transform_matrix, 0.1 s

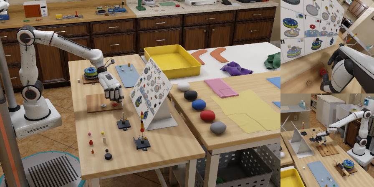R 474 -312 50, 0 0 -100, 17 -99 0, 24, tips 23 35 154, 24 98 156, 9 62 105, -14 57 94, -30 56 84. Base. Camera -246 -1810 999, 46 75 -48, 85 -53 -2
matrix: 0.986 0.167 -0.004 0.474 0.167 -0.986 0.002 -0.312 -0.003 -0.002 -1.000 0.050; gripper: 0.024; thumb: 0.023 0.035 0.154; index: 0.024 0.098 0.156; middle: 0.009 0.062 0.105; ring: -0.014 0.057 0.094; little: -0.030 0.056 0.084
base: 0.000 0.000 0.000

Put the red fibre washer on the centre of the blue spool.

matrix: 0.984 0.176 -0.004 0.474 0.176 -0.984 -0.002 -0.313 -0.004 0.001 -1.000 0.042; index: 0.024 0.099 0.156; ring: -0.014 0.057 0.095
